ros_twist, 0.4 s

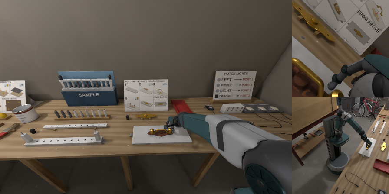R 520 116 904, 0 0 -100, 98 21 0, 5, tips -2 32 125, 31 61 125, 7 44 69. Base. Head 12 31. Camera 28 191 1453, 84 17 -52, 20 -98 0

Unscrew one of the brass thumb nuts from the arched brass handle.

twist: {linear: {x: 0.000, y: 0.000, z: 0.000}, angular: {x: 0.00, y: 0.00, z: 0.00}}
gripper: {position: 0.016}
thumb: {thumb_x: 0.040, thumb_y: -0.011, thumb_z: -0.002}
index: {index_x: -0.037, index_y: 0.009, index_z: -0.003}
middle: {middle_x: 0.000, middle_y: 0.000, middle_z: 0.000}
cmd_vel: {linear: {x: 0.000, y: 0.000}, angular: {z: 0.000}}
head: {pan: 0.00, tilt: 0.00}
